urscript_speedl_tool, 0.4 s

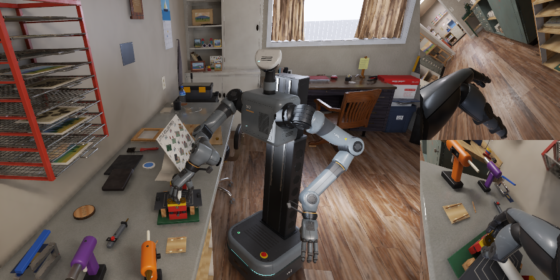R -144 701 947, 0 100 1, -89 0 -46, 31, tips 17 23 123, 26 71 125, 6 71 124, -13 40 67. L 387 934 870, 0 100 0, 18 0 98, 96, tips 17 13 122, 29 -106 123, 6 -107 125, -18 -107 121. Base. Camera 1568, -2 41 91, 100 4 0

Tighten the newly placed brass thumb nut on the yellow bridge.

speedl(in_tool([0.000, -0.005, 0.003, 0.01, 0.01, -1.81]), a=5) # right
rq_move(171) # right
set_thumb([0.000, 0.000, 0.000]) # right
set_index([0.000, 0.000, 0.000]) # right
set_middle([0.000, 0.000, 0.000]) # right
set_ring([0.000, 0.000, 0.000]) # right
speedl(in_tool([0.000, 0.000, 0.000, 0.00, 0.00, 0.00]), a=5) # left
rq_move(0) # left
set_thumb([0.000, 0.000, 0.000]) # left
set_index([0.000, 0.000, 0.000]) # left
set_middle([0.000, 0.000, 0.000]) # left
set_ring([0.000, 0.000, 0.000]) # left
set_base([0.000, 0.000, 0.000])
